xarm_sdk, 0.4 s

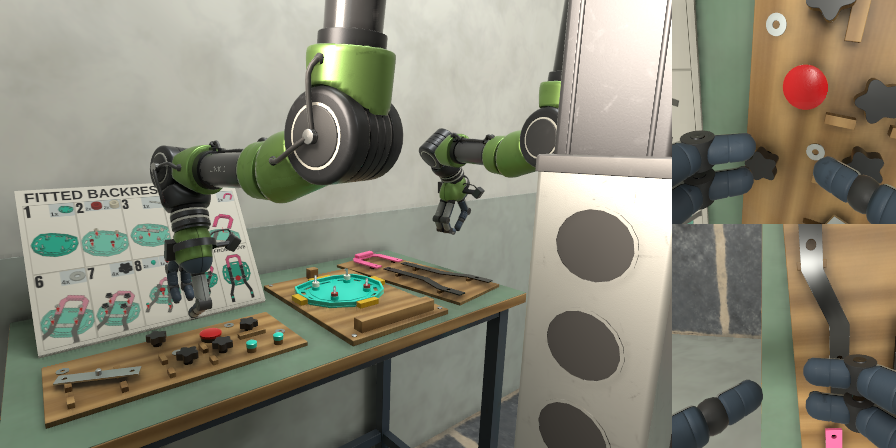R 448 -380 116, 1 -5 -100, -14 99 -5, 24, tips 0 -21 129, 12 20 131, -12 20 131. L 423 323 74, 26 4 -96, -96 -4 -26, 34, tips 0 26 129, 12 -25 130, -12 -25 131. Base. Camera -286 511 355, 81 -56 -19, -57 -82 0
right.set_servo_cartesian([448.1, -380.5, 115.8, -176.9, 0.0, -172.0])
right.set_gripper_position(163)
right.move_thumb(0.0, -21.4, 129.1)
right.move_index(11.5, 19.9, 130.7)
right.move_middle(-11.5, 19.9, 130.7)
left.set_servo_cartesian([423.2, 322.8, 74.1, -164.9, 1.8, -87.4])
left.set_gripper_position(230)
left.move_thumb(0.0, 26.2, 129.2)
left.move_index(11.5, -24.9, 130.5)
left.move_middle(-11.5, -25.3, 130.8)
base.move(0.0, 0.0, 0.0)

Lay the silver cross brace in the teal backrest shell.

right.set_servo_cartesian([447.9, -380.3, 115.9, -176.9, 0.0, -172.0])
right.set_gripper_position(162)
right.move_index(11.5, 20.3, 130.9)
right.move_middle(-11.5, 20.3, 130.9)
left.set_servo_cartesian([394.5, 455.0, 68.7, -180.8, 1.2, -108.5])
left.move_thumb(0.0, 26.2, 129.1)
left.move_index(11.5, -24.8, 130.3)
left.move_middle(-11.5, -25.4, 130.7)
base.move(0.0, 0.1, 0.0)
